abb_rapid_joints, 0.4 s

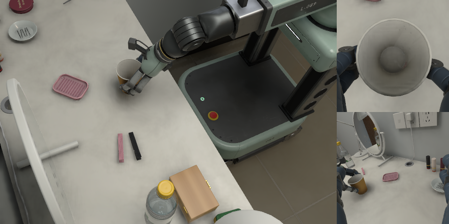R joints 35 85 51 86 -81 7, 604 -261 995, 69 72 -8, 70 -69 -19, 126, tips 0 -75 146, 12 74 147, -12 74 147. L joints -1 84 46 22 -59 44, 616 78 803, 42 -33 -85, -64 -77 -1, 65, tips 0 43 146, 12 -40 147, -12 -38 147. Torso joints 546. Camera 844 599 1566, -30 -42 -85, -89 45 9
T_ROB_R: MoveAbsJ [34.6,85.1,50.8,86.1,-80.6,6.9], vmax, fine, tool0;
T_ROB_R: g_MoveTo 126.1;
T_ROB_R: Set_thumb [0.0,-74.9,145.6];
T_ROB_R: Set_index [11.5,73.6,146.7];
T_ROB_R: Set_middle [-11.5,73.6,146.7];
T_ROB_L: MoveAbsJ [-1.4,84.4,46.3,21.9,-59.5,44.5], vmax, fine, tool0;
T_ROB_L: g_MoveTo 65.3;
T_ROB_L: Set_thumb [0.0,43.4,146.1];
T_ROB_L: Set_index [11.5,-39.6,147.2];
T_ROB_L: Set_middle [-11.5,-38.4,146.8];
Set_torso [545.9];

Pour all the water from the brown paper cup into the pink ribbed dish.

T_ROB_L: MoveAbsJ [1.2,91.0,20.6,21.8,-66.5,44.5], vmax, fine, tool0;
T_ROB_L: g_MoveTo 104.6;
T_ROB_L: Set_thumb [0.0,61.2,146.0];
T_ROB_L: Set_index [11.5,-60.6,147.2];
T_ROB_L: Set_middle [-11.5,-60.4,146.8];
